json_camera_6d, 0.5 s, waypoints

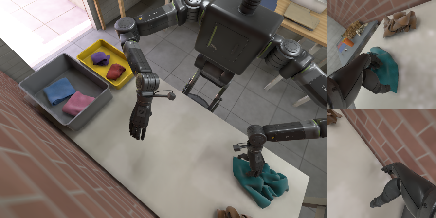R -84 76 720, -7 42 90, -24 87 -43, 96, tips 15 -12 123, 21 105 124, 4 106 125, -12 107 121, -28 104 102. L 421 294 823, -6 45 89, -36 -84 40, 67, tips 15 -6 125, 21 -88 125, 4 -88 125, -13 -89 121, -27 -89 109. Base. Camera 892, 7 -42 -90
{"right": {"position": [-0.084, 0.076, 0.720], "rotation": [0.968, 0.249, -0.043, -0.243, 0.871, -0.428], "gripper": 0.096, "thumb": [0.015, -0.012, 0.123], "index": [0.021, 0.105, 0.124], "middle": [0.004, 0.106, 0.125], "ring": [-0.012, 0.107, 0.121], "little": [-0.028, 0.104, 0.102]}, "left": {"position": [0.421, 0.294, 0.823], "rotation": [-0.932, 0.294, -0.211, -0.357, -0.842, 0.404], "gripper": 0.067, "thumb": [0.015, -0.006, 0.125], "index": [0.021, -0.088, 0.125], "middle": [0.004, -0.088, 0.125], "ring": [-0.013, -0.089, 0.121], "little": [-0.027, -0.089, 0.109]}, "base": [0.000, 0.000, 0.000]}

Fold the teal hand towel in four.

{"right": {"position": [-0.085, 0.077, 0.720], "rotation": [0.968, 0.249, -0.043, -0.243, 0.871, -0.428], "gripper": 0.096, "thumb": [0.015, -0.012, 0.123], "index": [0.021, 0.106, 0.124], "middle": [0.004, 0.107, 0.126], "ring": [-0.012, 0.107, 0.121], "little": [-0.028, 0.105, 0.102]}, "left": {"position": [0.418, 0.308, 0.853], "rotation": [-0.932, 0.293, -0.212, -0.357, -0.841, 0.406], "gripper": 0.068, "thumb": [0.015, -0.006, 0.125], "index": [0.021, -0.089, 0.125], "middle": [0.004, -0.088, 0.125], "ring": [-0.013, -0.089, 0.121], "little": [-0.028, -0.090, 0.109]}, "base": [0.000, 0.000, 0.000]}
